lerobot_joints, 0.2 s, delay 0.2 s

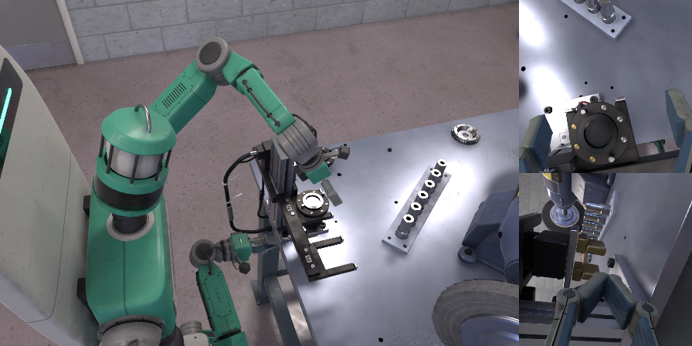R joints 33 -2 95 112 130 -98 -22, 399 92 68, 99 7 -12, -12 -1 -99, 0. L joints 129 23 72 102 -85 -76 -101, 541 97 284, 49 2 -87, 4 -100 0, 101. Torso joints 338. Base. Camera 186 -619 1172, 15 66 -74, 98 -21 1
{"right_j1.pos": 33.4, "right_j2.pos": -2.5, "right_j3.pos": 94.5, "right_j4.pos": 112.1, "right_j5.pos": 130.1, "right_j6.pos": -98.4, "right_j7.pos": -22.3, "right_grip.pos": 0, "left_j1.pos": 128.7, "left_j2.pos": 22.6, "left_j3.pos": 72.3, "left_j4.pos": 101.8, "left_j5.pos": -84.9, "left_j6.pos": -75.7, "left_j7.pos": -100.7, "left_grip.pos": 87, "t1.pos": 338.2, "forward.pos": 0.0, "left.pos": 0.0, "turn_left.pos": 0.0}

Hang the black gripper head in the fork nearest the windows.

{"right_j1.pos": 36.8, "right_j2.pos": -4.7, "right_j3.pos": 99.0, "right_j4.pos": 103.3, "right_j5.pos": 134.5, "right_j6.pos": -92.1, "right_j7.pos": -19.7, "right_grip.pos": 0, "left_j1.pos": 125.2, "left_j2.pos": 26.9, "left_j3.pos": 69.3, "left_j4.pos": 110.0, "left_j5.pos": -89.2, "left_j6.pos": -72.4, "left_j7.pos": -96.6, "left_grip.pos": 87, "t1.pos": 337.6, "forward.pos": -0.2, "left.pos": 0.0, "turn_left.pos": 0.0}
